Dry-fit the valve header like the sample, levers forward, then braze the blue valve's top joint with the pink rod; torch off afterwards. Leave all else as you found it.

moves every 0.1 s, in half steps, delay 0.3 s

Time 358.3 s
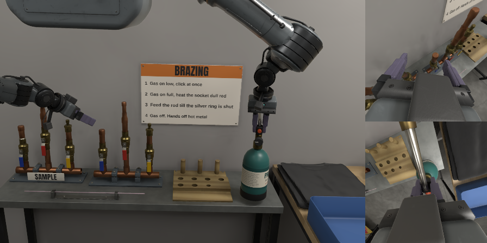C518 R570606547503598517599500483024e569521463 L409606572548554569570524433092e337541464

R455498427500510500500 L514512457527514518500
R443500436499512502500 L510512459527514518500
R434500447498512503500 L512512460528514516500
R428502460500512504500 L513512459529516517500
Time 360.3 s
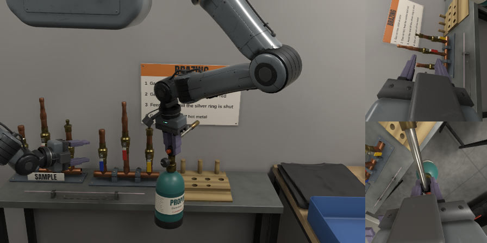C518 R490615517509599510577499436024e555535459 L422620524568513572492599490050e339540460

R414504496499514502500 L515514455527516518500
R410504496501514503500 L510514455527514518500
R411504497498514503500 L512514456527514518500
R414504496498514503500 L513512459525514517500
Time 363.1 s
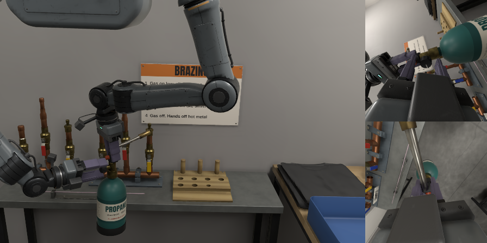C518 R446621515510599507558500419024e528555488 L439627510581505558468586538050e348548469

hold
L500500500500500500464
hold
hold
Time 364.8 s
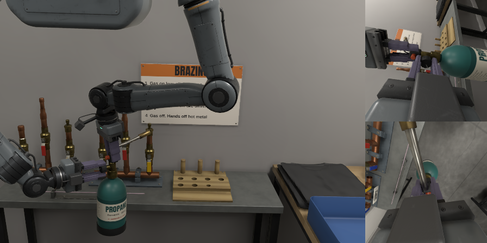C518 R446621515510599507558500419024e527555488 L439627510581505558498600495029e349547466

hold
hold
L499498502499500502500
L499494502494500515500
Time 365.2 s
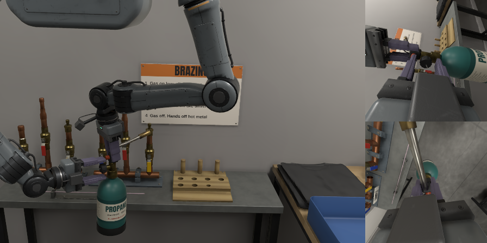C518 R446621515510599507558500419024e528555488 L439627510581505558498600495050e349547466

L500492500488500528500
L509494505492500521500
L520500514
L529500522500500500500
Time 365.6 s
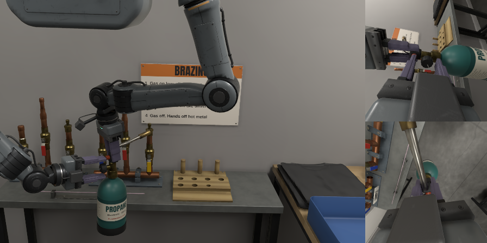C518 R446621515510599507558500419024e528555488 L439626510580516558487599490050e343544464

L529498522
L522498518
L516498512
L497496498
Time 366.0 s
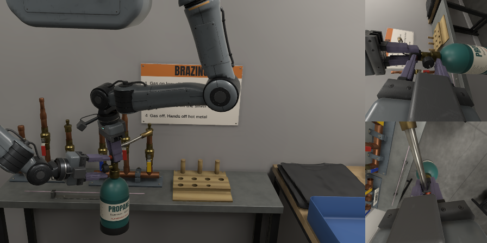C518 R448621516512599508558500418024e528555489 L442626512580520557484598489049e344545465

L479494488
L483496490
L493500496
hold
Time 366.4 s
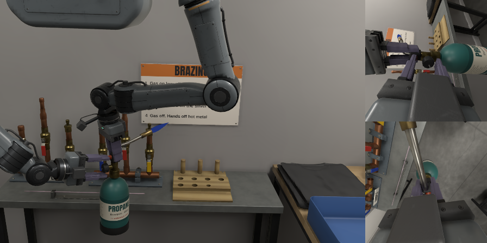C518 R446621515510599507558500419024e528555488 L439625510579519558485598489050e342544464

hold
L500502500502500492500
L502506501507500483500
L505506503508500482500
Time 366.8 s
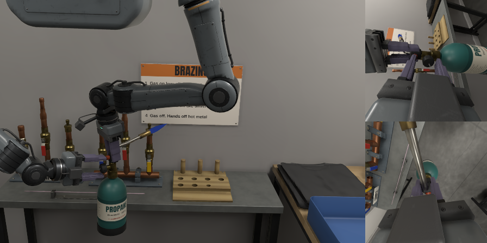C518 R446621515510599507558500419024e528555488 L438625510579519558484598489050e342543464

L504504505507500483500
L501502503503500490500
hold
hold
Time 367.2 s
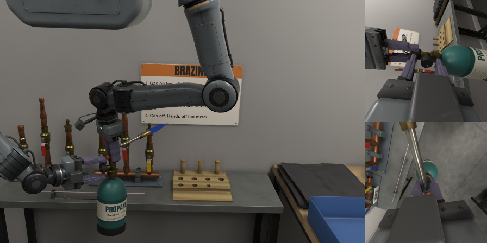C518 R446621515510599507558500419024e528555488 L439627510581506558497600494050e348547466

L500500500500500500460
L500500500500500500460
L500500500500500500460
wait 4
L500500500500500500460
L500500500500500500471
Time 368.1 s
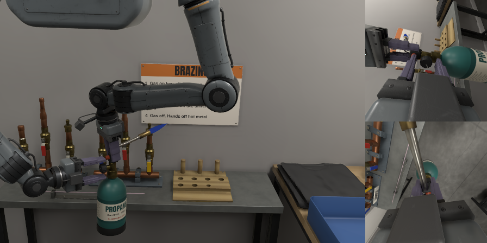C518 R446621515510599507558500419024e528555488 L439627510581505558498600495043e348547466

hold
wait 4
L500500500468498476500
L500500500433496451500
L500500500422494443500
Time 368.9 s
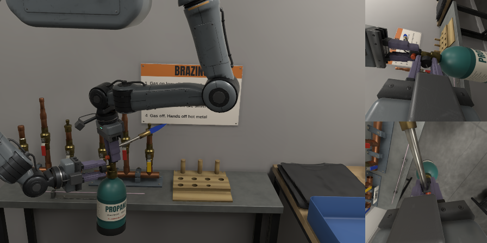C518 R446621515510599507558500419024e528555488 L439627510581505558498600494028e348547466

L500500500422494443500
L500500500421496442500
L499498502421496442500
L500498500422494443500
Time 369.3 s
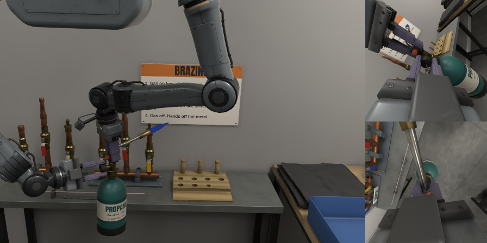C518 R446621515510599507558500419024e527555488 L439627510581505559531581451028e351547462

L500500500422494443500
L500500500422496443500
L499500502422496443500
L499500502422494443500
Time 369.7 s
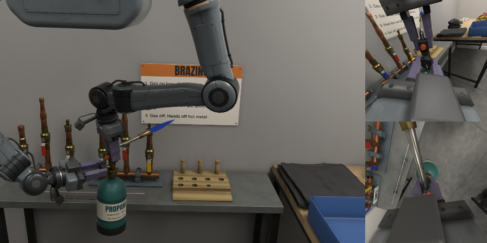C518 R446621515510599507558500419024e527555488 L439627510581505559557520420028e354546459

L500500500422494443500
L500500500422496443500
L499498502428496446522
L499498502455496466500
